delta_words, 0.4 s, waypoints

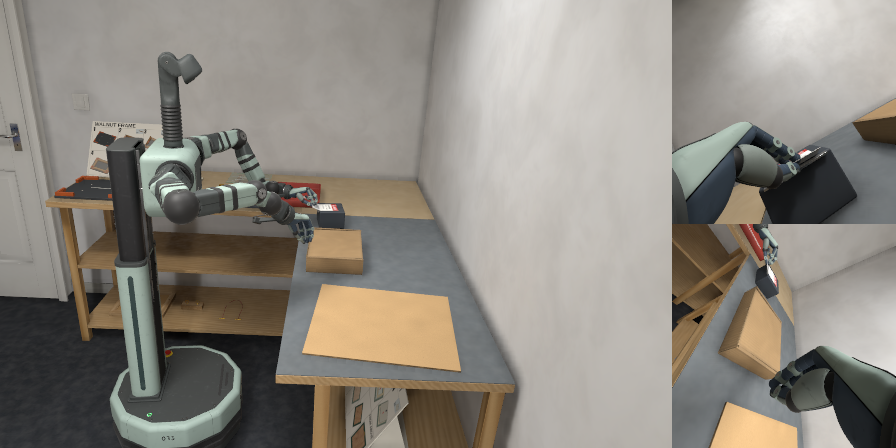R -71 663 1465, 34 94 -1, 49 -17 85, 0, tips 12 36 103, 19 42 105, 3 41 105, -11 42 102. L -62 742 2020, 67 62 -41, -71 70 -9, 0, tips 13 -34 104, 21 -42 106, 5 -46 105, -9 -34 49. Base. Camera 831, 2 38 92, 100 -5 0

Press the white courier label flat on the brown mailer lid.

R right 14 down 4 away 16 tipaway 1t500502499i500499499m500500500r500501500 L left 2 up 27 tipleft 1t501488495i496509496m500505498r500499499 B500500500
